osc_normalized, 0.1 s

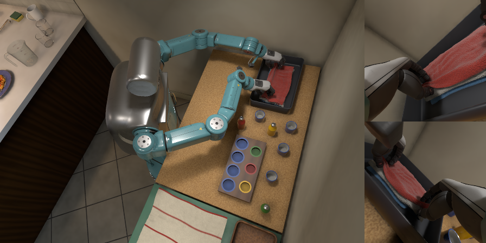R 638 105 860, 20 6 -98, 97 -16 19, 24, tips 15 29 125, 21 67 128, 3 69 127. L 720 267 854, 20 6 -98, -97 16 -19, 25, tips 14 -28 125, 21 -68 126, 4 -69 126. Base. Camera 435 -582 1984, -19 44 -88, 98 0 -21

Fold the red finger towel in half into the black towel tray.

[-0.001, -0.001, 0.006, -0.001, 0.009, 0.005, -0.41, 0.002, 0.013, 0.003, 0.002, -0.006, -0.004, -0.003, 0.009, -0.005, -0.002, 0.006, 0.003, 0.001, 0.008, -0.002, -0.40, -0.004, -0.012, -0.005, 0.001, -0.017, -0.001, 0.002, -0.025, -0.004, 0.000, 0.000, 0.000]
